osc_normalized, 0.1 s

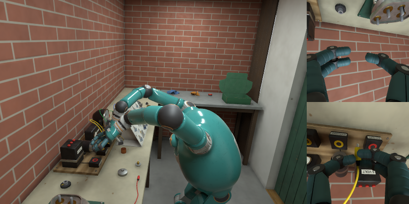R 571 62 144, 36 9 -93, -19 98 2, 4, tips 0 -12 130, 12 7 130, -12 10 132. L 568 307 240, 74 34 -58, -36 93 10, 26, tips 0 22 130, 12 -21 130, -12 -21 130. Base. Camera 237 1118 752, 6 -95 -31, -100 -7 4

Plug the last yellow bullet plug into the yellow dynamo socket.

[0.064, -0.065, 0.008, 0.019, -0.103, -0.019, 0.98, 0.000, 0.000, 0.000, 0.000, 0.007, 0.002, 0.000, 0.000, 0.000, 0.000, 0.000, 0.000, 0.000, 0.000, 0.000, 0.59, 0.000, 0.000, 0.000, 0.000, 0.000, 0.000, 0.000, 0.000, 0.000, 0.000, 0.000, 0.000]
